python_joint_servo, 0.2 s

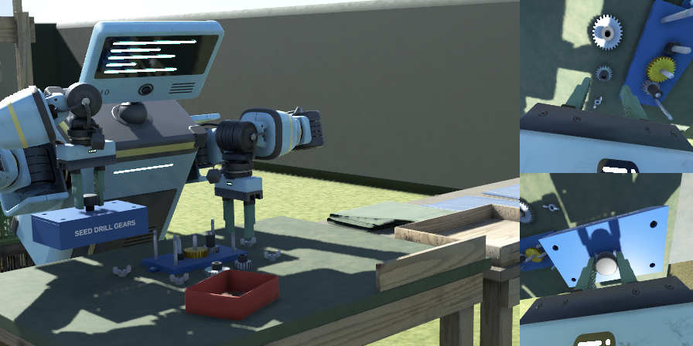R joints 146 62 -82 123 116 -106 67, 386 -274 179, -1 1 -100, 0 -100 -1, 35. L joints 134 18 -90 95 101 -93 -13, 493 34 85, 0 0 -100, -100 1 0, 56. Torso joints 319. Base. Camera 1896 -1137 490, -74 65 -15, 66 75 -2
right.servo_j([2.546, 1.078, -1.436, 2.154, 2.030, -1.853, 1.163])
right.gripper.move(0.035)
left.servo_j([2.334, 0.316, -1.565, 1.664, 1.757, -1.623, -0.222])
left.gripper.move(0.056)
torso.move(0.319)
base.move(0.000, 0.000, 0.000)

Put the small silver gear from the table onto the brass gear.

right.servo_j([2.550, 1.077, -1.433, 2.152, 2.035, -1.857, 1.164])
right.gripper.move(0.025)
left.servo_j([2.307, 0.318, -1.579, 1.664, 1.724, -1.602, -0.228])
